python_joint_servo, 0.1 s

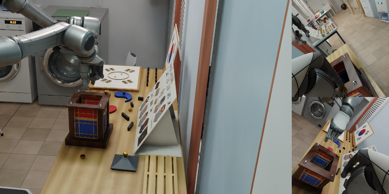R joints 59 64 -59 120 92 -55 -17, 562 -151 302, 0 0 -100, 17 99 0, 26, tips 15 21 122, 17 80 123, 7 47 80, -11 43 71. L joints 32 40 -37 128 68 -80 -15, 487 88 230, 0 1 -100, -9 100 1, 3, tips 16 -37 134, 17 -63 135, 7 -49 68, -11 -46 60. Torso joints 850. Base. Camera 848 -1397 842, -6 91 -41, 100 9 4
right.servo_j([1.028, 1.119, -1.034, 2.098, 1.603, -0.953, -0.293])
right.gripper.move(0.026)
right.move_thumb(0.015, 0.021, 0.122)
right.move_index(0.017, 0.080, 0.123)
right.move_middle(0.007, 0.047, 0.080)
right.move_ring(-0.011, 0.043, 0.071)
left.servo_j([0.551, 0.701, -0.652, 2.235, 1.185, -1.389, -0.263])
left.gripper.move(0.003)
left.move_thumb(0.016, -0.037, 0.134)
left.move_index(0.017, -0.063, 0.135)
left.move_middle(0.007, -0.049, 0.068)
left.move_ring(-0.011, -0.046, 0.060)
torso.move(0.850)
base.move(0.000, 0.000, 0.000)

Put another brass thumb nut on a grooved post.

right.servo_j([1.028, 1.118, -1.034, 2.097, 1.602, -0.953, -0.292])
left.servo_j([0.550, 0.665, -0.695, 2.252, 1.185, -1.395, -0.287])
left.gripper.move(0.000)
left.move_thumb(0.021, -0.076, 0.114)
left.move_index(0.025, -0.027, 0.115)
left.move_ring(-0.011, -0.045, 0.061)
